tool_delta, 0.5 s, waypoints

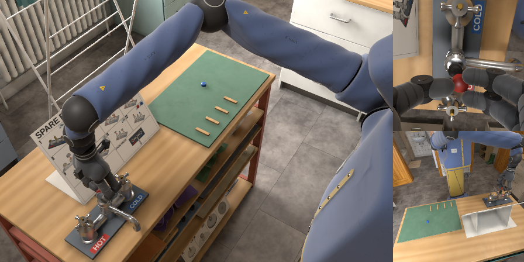R -297 1028 688, 1 100 0, 85 -1 -53, 8, tips 0 -17 158, 15 14 161, -15 15 160. Base. Camera 1192, -1 74 67, 100 1 0

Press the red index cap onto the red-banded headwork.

R414490523501499500492t500505498i500496498m500495498 B500500500
